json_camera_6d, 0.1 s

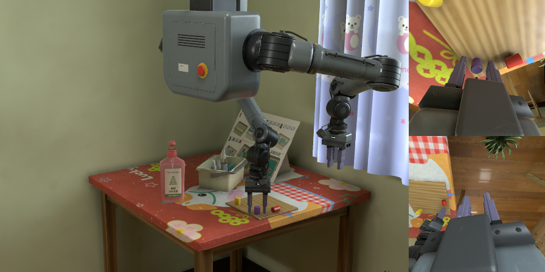R 479 105 2074, 0 97 24, 76 16 -64, 29. L 200 276 2148, 0 97 24, 100 2 -8, 44. Base. Camera 815, 0 -97 -24
{"right": {"position": [0.479, 0.105, 2.074], "rotation": [0.654, -0.186, 0.733, 0.756, 0.157, -0.635], "gripper": 0.029}, "left": {"position": [0.200, 0.276, 2.148], "rotation": [0.083, -0.242, 0.967, 0.997, 0.019, -0.081], "gripper": 0.044}, "base": [0.000, 0.000, 0.000]}

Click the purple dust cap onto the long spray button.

{"right": {"position": [0.479, 0.105, 2.074], "rotation": [0.654, -0.186, 0.733, 0.756, 0.157, -0.635], "gripper": 0.029}, "left": {"position": [0.200, 0.275, 2.147], "rotation": [0.083, -0.242, 0.967, 0.997, 0.018, -0.081], "gripper": 0.004}, "base": [0.000, 0.000, 0.000]}
